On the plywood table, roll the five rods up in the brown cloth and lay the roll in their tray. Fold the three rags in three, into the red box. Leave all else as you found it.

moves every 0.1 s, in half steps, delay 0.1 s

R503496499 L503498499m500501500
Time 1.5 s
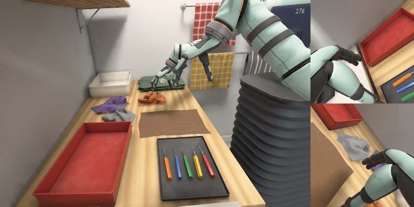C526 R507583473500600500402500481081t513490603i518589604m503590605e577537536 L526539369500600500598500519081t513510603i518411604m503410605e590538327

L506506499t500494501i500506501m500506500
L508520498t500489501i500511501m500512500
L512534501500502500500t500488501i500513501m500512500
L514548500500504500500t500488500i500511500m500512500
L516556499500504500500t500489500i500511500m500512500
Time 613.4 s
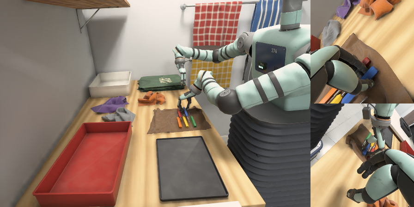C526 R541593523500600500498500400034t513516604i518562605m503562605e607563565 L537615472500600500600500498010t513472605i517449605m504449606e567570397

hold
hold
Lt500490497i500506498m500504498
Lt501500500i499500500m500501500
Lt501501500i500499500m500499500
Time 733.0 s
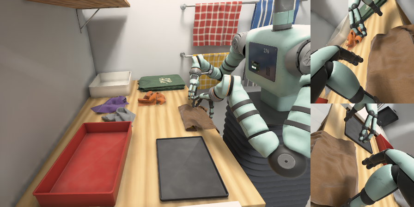C526 R549597476492598484457482412081t513489603i518588604m503590605e610590546 L551597433489598514557517420081t512511603i518414605m503410605e591595349

R487498498499532484500 L484498501504470488500
R485500497500532490500 L486500503501468488500
R486502495502534494500 L485502504497468493500
R486504495503534495500e488516479 L485504504498468496500
R486504493503534495500e485518475 L485506504498468496500
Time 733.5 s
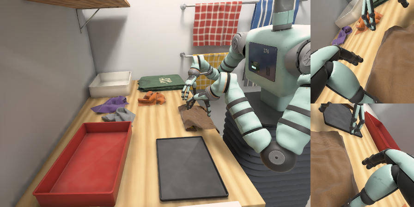C526 R544598476499599485429488430081t513489603i518589604m503590605e607592544 L547598434497599514580511441081t512511603i518414605m503410605e590598357

R487506491503536495500e485516473 L487508505496468495500
R486508493505536496500e486516471 L487508505496468495500
R487510494505534496500e486518468 L487510505496468495500e497504532
R488512492503534495500 L487512505496466495500e487496523
R488512489505534493500 L487510505498468496500e482494522
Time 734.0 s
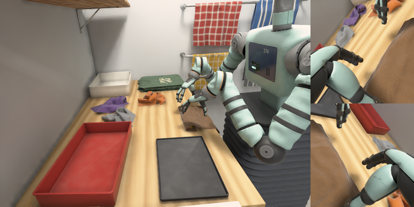C526 R540601474500599488410495458081t513489603i518589604m503590605e603597536 L542601435499599510595505468081t512511603i518414605m503410605e590601368

R488510489505532493500 L487510505498470496500e485494521
R490506493502526497500 L491508506498476496500e488496521
R495502497503518499500 L495502504499482497500e491496513
R499502497503510499500 L499500502
L501498498
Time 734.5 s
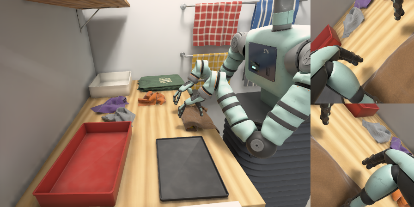C526 R537604473501600491401500483081t513489603i518589604m503590605e600601527 L539604437501600509600500494081t512511603i518414605m503410605e587600374

hold
hold
hold
hold
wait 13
R501502498t500505501i500496501m500495500 L503504499t500496501i500502500m500504500e493496493
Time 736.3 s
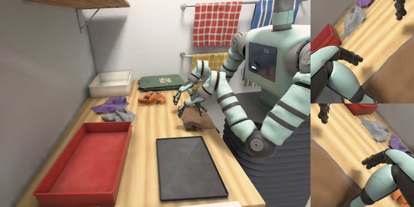C526 R537604473501600492401500485081t513489603i518589604m503590605e600601526 L538604437501600509600500494081t512511603i518413605m503410605e587600373

R501510498t500509502i500497501m500498500 L500510500e487492484
R503516499t500503501m500498500 L500516500t500497501e491492482
R503520499i500500499m500498500 L501520498e496494481
R501520498 L502522497e498496482
R500522500 L501522498
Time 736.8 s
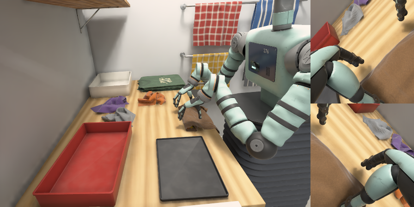C526 R537608473501600492401500485079t513494605i518584606m503587605e603601528 L538608437500600508600500494078t512507604i518418606m503414605e585598370

R500522500 L501522498
R501520498500498500500 L501522498
R501516498 L501516498
R503510499 L502510501
hold
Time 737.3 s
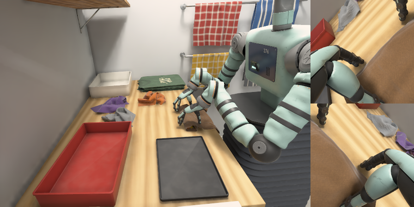C526 R536615473502600492401500484077t513494604i518581607m503585605e605601530 L538615437500600508600500494078t512507604i518418606m503414605e586598366

hold
hold
Rt500501500i500506498m500498500 Lt500498501i500495499m500502501
Rt500507500i500500499m500493500 Lt500491500i500501499m500507500
Rt500512500i500495499m500488500 Lt500487500i500507499m500512500
Rt500511500m500487501 Li500510500m500511500
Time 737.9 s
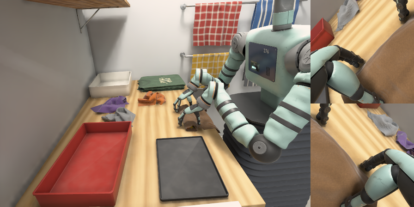C526 R536615473502600492401500484070t513498605i517580607m503581605e606601530 L538615437501600509600500494070t513502605i518418606m503419605e586598366

Rt500510499i500496498m500488500 Lt500490500i500510500m500512500
Rt500511500i500494499m500488500 L501496498t500495500i500509500m500505500
R500498500500502500500t500511500i500491500m500489500 Lt500495500i500502500m500505500
Rt500510500i500489500m500495500 Li500503500
R501496498t500503500i500489500m500496500 Lt500498500i500499500m500501500
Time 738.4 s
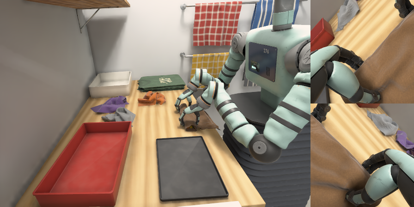C526 R536615473502600491401500485040t513513605i517569606m503563606e606601530 L538615437501600509600500494052t513494604i518427606m503430606e586598366

Rt500503500i500495500 Lt500494500i500503500m500502499
Rt500499500m500499500 L503496499t500491499i500505499m500504499
Rt500505499i500496499m500498499
Rt500510499i500493499m500496499 Lt500492500i500505500m500504500
Ri500494499 Li500504500m500504500
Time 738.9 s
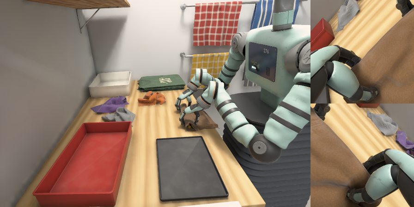C526 R536615473502600491401500485032t513516605i517561605m503560605e606601529 L538615437501600509600500494040t513486604i518432605m503434605e586598366

Rt500508498i500495499m500497499 Lt500497500
Rt500504499i500497500m500497500 Lm500503500
Rt500501500 Lt500499500i500502500
R500496500t500499500i501500500
Rt500499500
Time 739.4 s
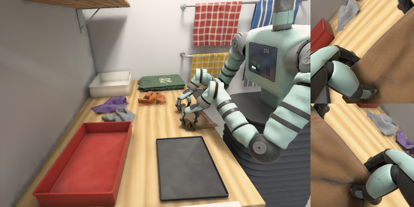C526 R536615473502600491401500485019t513524604i517555605m503555605e606601529 L538615437501600509600500494035t513484604i518435605m504439605e586598366

Rm500499500 Lt500499500
hold
Rt500499500i499500500
Rt500499501
Rt500499501
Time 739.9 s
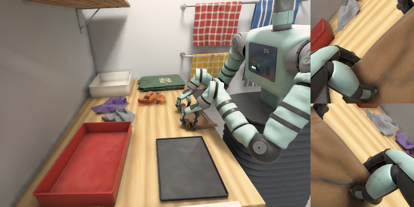C526 R536615473502600491401500485020t513523604i518556605m503554605e606601529 L538615437501600509600500494035t513484604i518435605m504439605e586598366

Lt499500500
hold
hold
hold
Lt500499500
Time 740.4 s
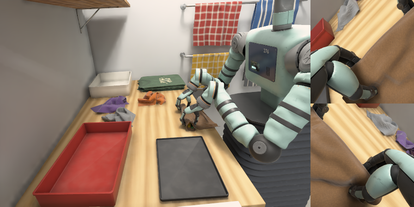C526 R536615473502600491401500485021t513522604i517556605m503554605e606601529 L538615437501600509600500494035t512485605i518435605m504439605e586598366

hold
hold
hold
hold
hold
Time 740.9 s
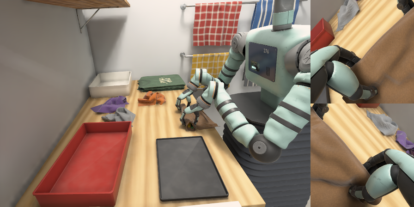C526 R536615473502600491401500485021t513522604i517556605m503554605e606601529 L538615437501600509600500494035t512485605i518435605m504439605e586598366

hold
hold
hold
hold
hold
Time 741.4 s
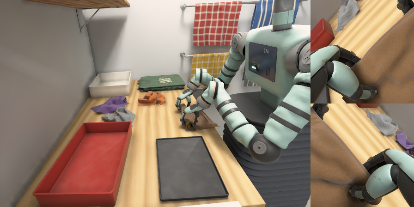C526 R536615473502600491401500485021t513522604i517556605m503554605e606601529 L538615437501600509600500494035t512485605i518435605m504439605e586598366

hold
hold
R503500499499500502500 L501498498
R504500498 L501500498
R504500498 L503502499
